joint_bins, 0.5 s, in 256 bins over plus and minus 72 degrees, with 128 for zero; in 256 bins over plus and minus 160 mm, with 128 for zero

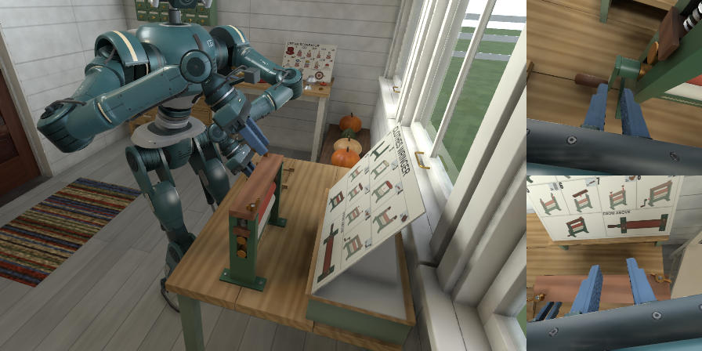R joints 70 49 -51 106 -108 77 15, 554 -182 1073, 53 36 -76, 57 -82 0, 32. L joints 80 -1 -118 104 -138 100 140, 404 2 831, 65 28 -71, 40 -91 1, 18. Torso joints 390. Base. Camera 936 -658 1360, -53 67 -51, 77 64 4

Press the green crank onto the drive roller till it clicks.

128 128 128 128 128 128 128 75 134 139 129 143 129 130 128 42 128 128 128 128
